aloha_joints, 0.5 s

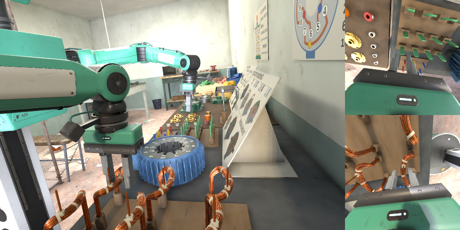R joints 85 50 -96 111 -93 83 -29, 525 -230 901, -7 0 -100, -100 1 7, 32. L joints 97 52 -110 93 99 -82 38, 595 339 922, -14 0 -99, -1 -100 1, 21. Torso joints 634. Base. Camera 749 -571 1122, -25 94 -23, 97 22 -13
[1.700, 0.907, -1.919, 1.620, 1.731, -1.424, 0.666, 0.20, 1.482, 0.867, -1.682, 1.929, -1.632, 1.454, -0.498, 0.29, 0.634, 0.000, 0.000, 0.000]

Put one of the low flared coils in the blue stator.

[1.719, 0.905, -1.943, 1.625, 1.741, -1.414, 0.666, 0.19, 1.483, 0.869, -1.682, 1.932, -1.631, 1.455, -0.497, 0.00, 0.634, 0.000, 0.000, 0.000]
